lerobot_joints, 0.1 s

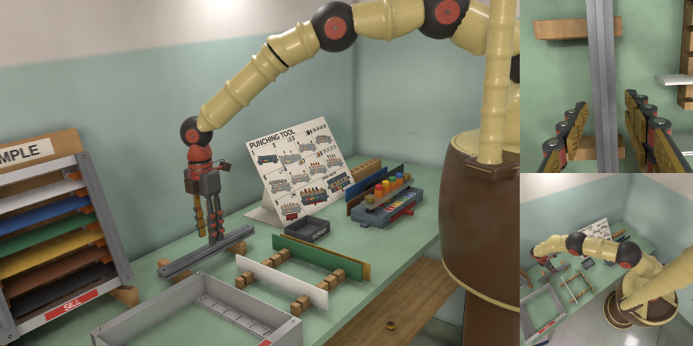R joints -56 62 22 46 0 51 -54, 462 647 926, -1 0 -100, -94 -35 1, 44. Torso joints 416. Base. Camera -640 997 1483, 86 -40 -33, -44 -89 -7
{"j1.pos": -56.2, "j2.pos": 61.7, "j3.pos": 21.8, "j4.pos": 45.6, "j5.pos": 0.2, "j6.pos": 50.9, "j7.pos": -54.3, "grip.pos": 34, "t1.pos": 416.1, "forward.pos": 0.0, "left.pos": 0.0, "turn_left.pos": 0.0}

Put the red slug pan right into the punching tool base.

{"j1.pos": -56.2, "j2.pos": 62.8, "j3.pos": 21.6, "j4.pos": 44.8, "j5.pos": 0.2, "j6.pos": 50.7, "j7.pos": -54.4, "grip.pos": 34, "t1.pos": 416.1, "forward.pos": 0.3, "left.pos": -0.1, "turn_left.pos": 0.0}
